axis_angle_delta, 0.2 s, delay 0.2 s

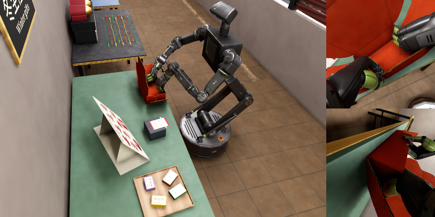R 586 -107 47, 91 -4 -41, -3 99 -15, 0, tips 15 40 124, 21 52 126, 4 51 123, -12 49 121, -28 49 110. L 478 35 55, -16 -10 -98, -99 -2 16, 0, tips 16 -38 124, 23 -50 125, 5 -50 124, -13 -49 122, -27 -48 109. Base. Camera 867 1430 1198, -20 -70 -68, -97 25 3

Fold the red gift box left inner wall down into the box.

right position: 0.0 -0.2 -0.9; rotation: -0.87 -0.32 -0.37 0.6; thumb: 0.5 3.6 -2.0; index: -0.2 -2.5 -1.3; middle: 0.1 -0.3 -0.1; ring: 0.1 -0.4 -0.2; little: 0.0 0.0 0.0
left position: 0.1 0.0 0.0; rotation: -0.18 0.56 0.81 0.3; gripper: 0.9; thumb: -0.1 0.6 0.0; index: -0.2 -0.7 0.0; middle: 0.0 -0.8 0.0; ring: 0.0 -0.7 0.0; little: -0.1 -0.7 0.0
base: 0.0 0.0 0.0
